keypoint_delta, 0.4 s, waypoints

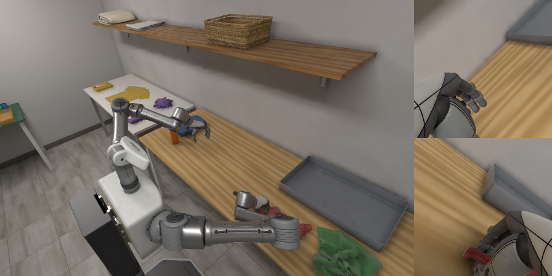R 197 1117 813, 7 100 4, 86 -8 51, 10, tips 17 42 132, 25 68 135, 6 69 135, -12 64 131. L -114 853 1183, 0 100 0, -90 0 -43, 69, tips 12 -8 134, 25 -93 135, 7 -93 135, -12 -94 131. Base. Camera 1131, -5 58 81, 100 9 0

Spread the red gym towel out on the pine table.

R499503500509499504492501494t502523490i498483494m500490496r500499499 L500500500496500498504500502t500500500i500500500m500500500r500501500 B500500500
